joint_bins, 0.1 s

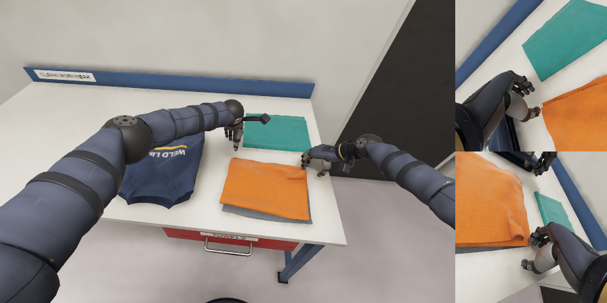R joints 56 41 -72 59 101 -46 -52, 629 -266 837, -1 0 -100, 60 80 0, 43, tips 15 18 125, 21 76 125, 4 76 126, -13 76 122, -28 79 110. L joints 77 4 -101 45 65 -53 53, 694 28 885, -16 0 -99, -99 2 16, 38, tips 15 -20 125, 21 -73 126, 4 -74 125, -13 -74 122, -27 -76 109. Torso joints 771. Base. Head 6 49. Camera 128 7 1480, 66 7 -75, 10 -100 0

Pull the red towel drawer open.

128 132 126 135 123 132 140 125 128 126 128 128 128 128 128 128 128 128 128 128 128 128 128 130 131 127 135 124 128 134 114 128 128 128 128 128 128 128 128 128 128 127 128 128 128 128 128 128 128 128 128 128
